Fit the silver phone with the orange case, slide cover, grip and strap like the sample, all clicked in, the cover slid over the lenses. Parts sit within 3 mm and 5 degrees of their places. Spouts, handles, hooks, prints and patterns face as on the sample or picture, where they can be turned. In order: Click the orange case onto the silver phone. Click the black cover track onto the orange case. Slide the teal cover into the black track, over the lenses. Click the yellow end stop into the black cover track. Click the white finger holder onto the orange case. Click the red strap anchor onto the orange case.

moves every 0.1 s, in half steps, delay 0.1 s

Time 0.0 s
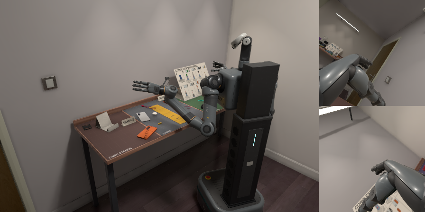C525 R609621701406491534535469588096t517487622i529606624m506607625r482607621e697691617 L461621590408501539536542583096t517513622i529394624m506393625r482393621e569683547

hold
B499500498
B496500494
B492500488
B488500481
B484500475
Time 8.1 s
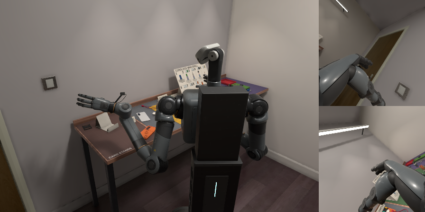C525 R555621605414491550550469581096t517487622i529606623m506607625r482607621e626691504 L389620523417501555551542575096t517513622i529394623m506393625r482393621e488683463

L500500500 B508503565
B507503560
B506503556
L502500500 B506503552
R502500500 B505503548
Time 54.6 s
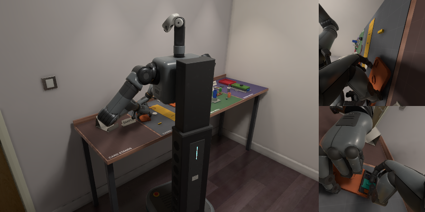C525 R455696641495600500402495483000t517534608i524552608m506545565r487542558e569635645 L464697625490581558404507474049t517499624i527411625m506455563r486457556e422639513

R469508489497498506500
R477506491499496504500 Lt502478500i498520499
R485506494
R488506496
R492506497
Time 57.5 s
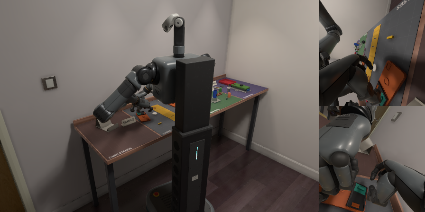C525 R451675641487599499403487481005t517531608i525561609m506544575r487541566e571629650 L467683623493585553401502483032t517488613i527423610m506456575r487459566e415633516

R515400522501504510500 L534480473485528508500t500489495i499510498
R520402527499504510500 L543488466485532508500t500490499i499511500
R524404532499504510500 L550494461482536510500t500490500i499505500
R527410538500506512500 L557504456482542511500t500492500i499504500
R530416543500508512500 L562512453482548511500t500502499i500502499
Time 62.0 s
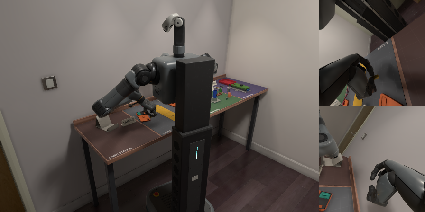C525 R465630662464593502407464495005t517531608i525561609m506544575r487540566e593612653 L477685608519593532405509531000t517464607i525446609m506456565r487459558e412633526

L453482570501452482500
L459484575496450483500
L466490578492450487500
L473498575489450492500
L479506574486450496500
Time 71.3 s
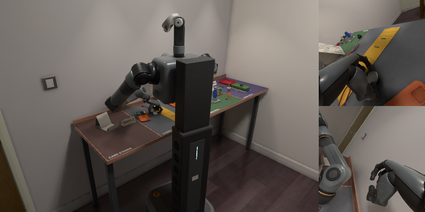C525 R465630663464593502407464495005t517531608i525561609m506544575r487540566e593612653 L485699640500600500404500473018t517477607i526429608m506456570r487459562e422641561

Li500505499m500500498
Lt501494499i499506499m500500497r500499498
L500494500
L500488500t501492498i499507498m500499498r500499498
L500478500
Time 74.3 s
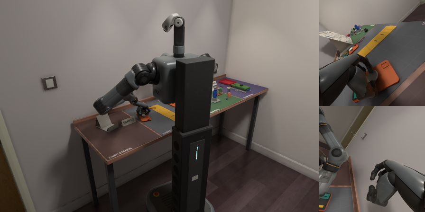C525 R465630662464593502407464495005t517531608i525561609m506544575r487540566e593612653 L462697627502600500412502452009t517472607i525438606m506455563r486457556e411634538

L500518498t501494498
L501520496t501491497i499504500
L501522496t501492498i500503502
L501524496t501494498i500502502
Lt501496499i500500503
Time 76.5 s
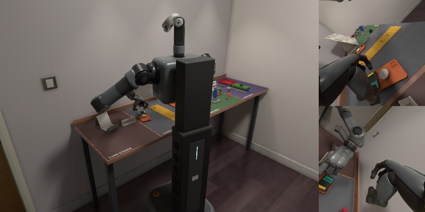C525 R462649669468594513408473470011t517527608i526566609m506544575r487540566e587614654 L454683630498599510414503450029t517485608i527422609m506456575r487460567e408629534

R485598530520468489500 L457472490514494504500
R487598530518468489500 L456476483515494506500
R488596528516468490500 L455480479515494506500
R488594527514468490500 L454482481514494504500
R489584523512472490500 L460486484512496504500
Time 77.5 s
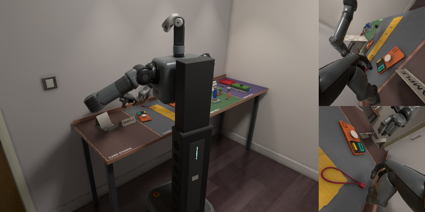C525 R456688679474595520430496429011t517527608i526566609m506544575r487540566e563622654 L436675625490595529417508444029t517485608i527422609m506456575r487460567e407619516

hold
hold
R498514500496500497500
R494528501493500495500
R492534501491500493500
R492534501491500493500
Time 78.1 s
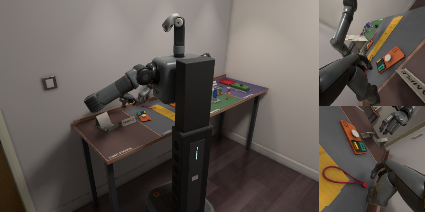C525 R456692679477596516429495429011t517527608i526566609m506544575r487540566e558623653 L436675625490595529417508444029t517485608i527422609m506456575r487460567e407619516

R496528499495500495500
R498522500498500498500t501503500i500497500
R500514500498500498500t500505500i499495500
R500508502
Ri500495500
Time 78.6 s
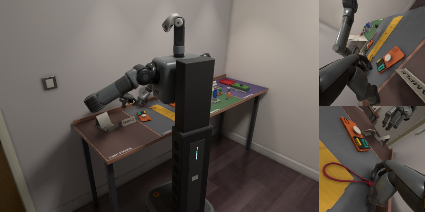C525 R455699679480597512429495429006t517530608i525563609m506544575r487540566e553624651 L436675625490595529417508444029t517485608i527422609m506456575r487460567e407619516

Rt500501500i499495500
Rt500501500i499495500
Rt500502500i499495500
Rt500499499i500499499
Rt501502498i500498498m500500499r500500499
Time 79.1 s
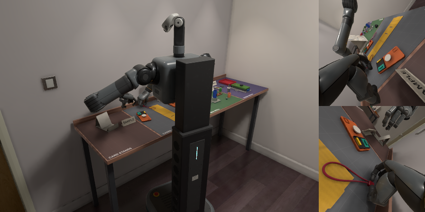C525 R455699679480597512429495429002t517532608i525557609m506544575r487540566e552624651 L436675625490595529417508444029t517485608i527422609m506456575r487460567e407619516

Rt501503498i500498498m500500497r500500497
Rt501504499i500497499
Rt501504499i500496499m500500497r500500497
Rt501505499m500500497r500500497
R500498498i500495498m500500497
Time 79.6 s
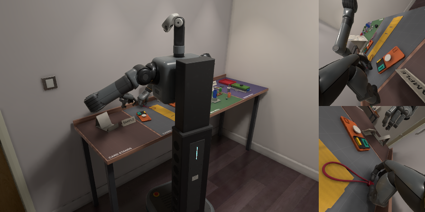C525 R455699679480597512429495429001t517532607i525557609m506544571r487540563e552624651 L436675625490595529417508444029t517485608i527422609m506456575r487460567e407619516

R500494498m500500497r500500497
R500486500m500500497r500500497
R500474500
R504466488498500502500m500500497r500501498
R510462473492504501500e538488514
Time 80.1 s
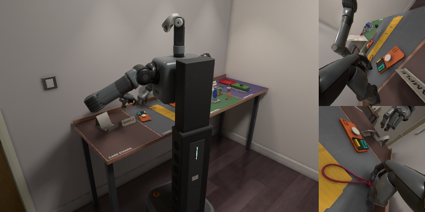C525 R455695679480597512429495429001t517532608i525556609m506544567r487540559e556623652 L436675625490595529417508444029t517485608i527422609m506456575r487460567e407619516

R517460452488506500500
R524456431488508500500m500501498r500501499
R531456414488510498500
R532458406488512498500
R531462403488512498500e563490497
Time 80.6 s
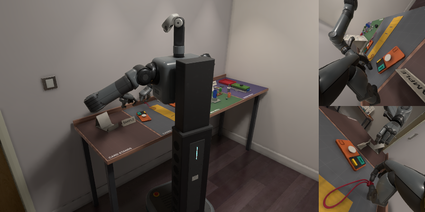C525 R461683662482598504424489436002t517532608i525556609m506545564r487542557e574621654 L436675625490595529417508444029t517485608i527422609m506456575r487460567e406619516

R531468401490510499500e557490496
R531474399492512499500e554496490
R531476398492514499500
R532480396494514499500
R532486396496514499500
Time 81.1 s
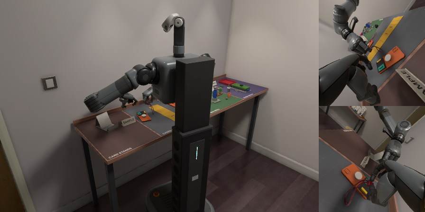C525 R472675632484599499416486448002t517532608i525556609m506545563r487542557e588621651 L436675625490595529417508444029t517485608i527422609m506456575r487460567e407619516

R530492395496518499500
R528498397498522502500
R518514418501526506500
R500536458502532510500
R486546500504530513500
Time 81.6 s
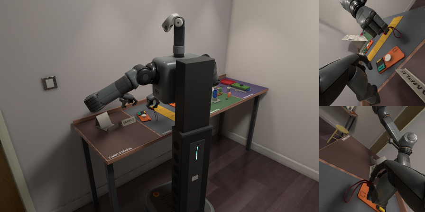C525 R477678610480598502407482469002t517532608i525556609m506545563r487542557e597637634 L436675625490595529417508444029t517485608i527422609m506456575r487460567e407619516

R479544535504520511500
R479534547505512509500
R482522540
R491512523502502502500
hold
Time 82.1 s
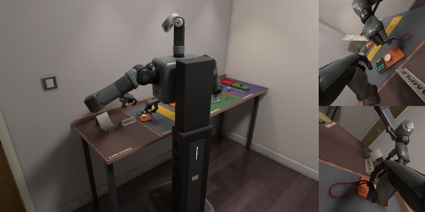C525 R472686618474596507405477478002t517532608i525556609m506545563r487542557e597642629 L436675625490595529417508444029t517485608i527422609m506456575r487460567e407619516

hold
hold
hold
R496514499507502491500t501508497i500492496m500500501
R490526499513504482500t501512495i499489493
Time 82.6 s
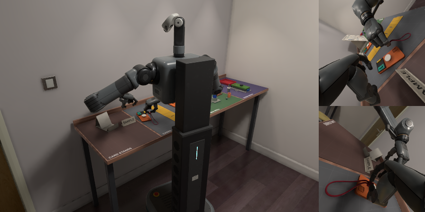C525 R472687619477597510405479479002t517532608i525556609m506545564r487542557e595643628 L436675625490595529417508444029t517485608i527422609m506456575r487460567e406619516

R488532496515504478500r500501500
R490534497515504478500t502513494i499488492
R492530497511502483500i499488493m500500499
R496522499505500491500r500500499
R500514500503500496500
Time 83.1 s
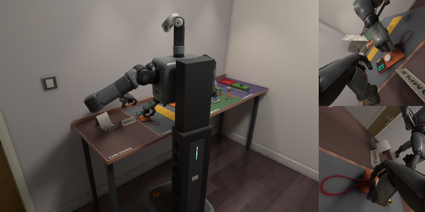C525 R470695618493598520402497480002t517532608i525556609m506545564r486543557e586647627 L436675625490595529417508444029t517485608i527422609m506456575r487460567e407619516

R500508500
R502508500
R502508500
R502514500
R504518501
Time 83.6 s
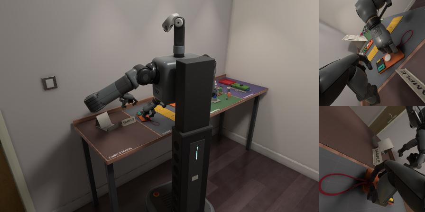C525 R470696618493598521402497480002t516532608i525556609m506545563r486543556e586648627 L437675625490595529417508444029t517485608i527422609m506456575r487460567e407619516

R506522501
R506524501
R506524501
hold
hold
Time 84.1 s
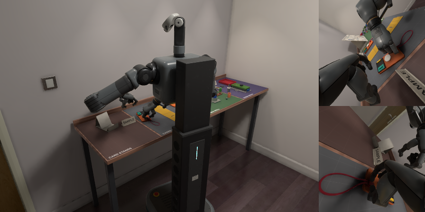C525 R470697618492597521402497480002t515532607i525556609m506545563r486543556e586648626 L437675625490595529417508444029t517485608i527422609m506456575r487460567e407619516

R504514503t502507498i500494497
R500504500t501500500i500499500
R500500500t500499500i500501500
R500494500t500498500i500502500
R500488500t500497500i500503500
R500482500t500496500i500505500m500500501r500500501
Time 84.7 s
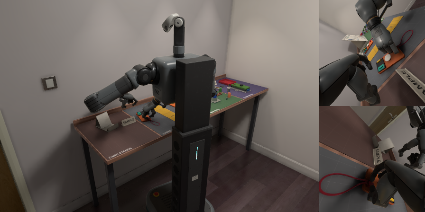C525 R470696618494598521402498480004t515531607i525557609m506545563r486543556e586648627 L436675625490595529417508444029t517485608i527422609m506456575r487460567e406619516

R500476500t501495501i501508500m500499505r500499505
R500470500t501499501i500505500m500500506
R504464501499496506500t502494501i501508500m500500506r500499505
R510458498498492512500t501490500i501511500m500500506r500499505
R521446493495486518500t501489500i501512500m500500505r500499505
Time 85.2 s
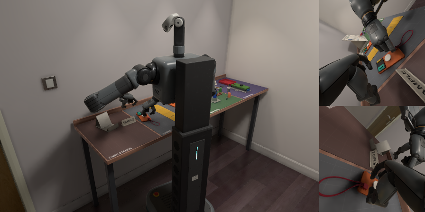C525 R471687618489597520403493477018t517523608i526569609m506544571r487541563e588645629 L436675625490595529417508444029t517485608i527422609m506456575r487460567e407619516

R532440489495480521500t500492500m500499504r500499504
R536448487495476521500m500500502
R534460489495478518500
R526474492498484514500i500501500
R515484494499490508500
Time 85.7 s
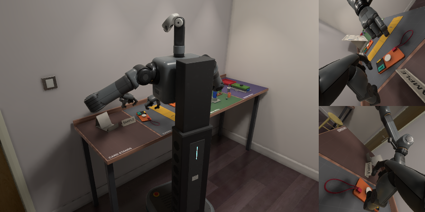C525 R478675615470594513411477461029t517515608i527577609m506544575r487540566e603634633 L437675625490595529417508444029t517485608i527422609m506456575r487460567e407619516

R507494497499496504500
hold
R500500500
hold
R500500500
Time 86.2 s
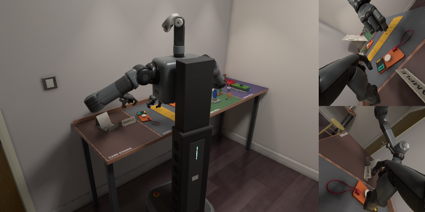C525 R479673614466593512413474459030t517515608i527578609m506544575r487540566e605633633 L436675625490595529417508444029t517485608i527422609m506456575r487460567e407619516

hold
hold
hold
hold
hold
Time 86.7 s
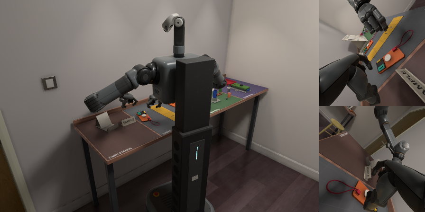C525 R479673615466593512413474459030t517515608i527578609m506544575r487540566e605633633 L436675625490595529417508444029t517485608i527422609m506456575r487460567e407619516

done
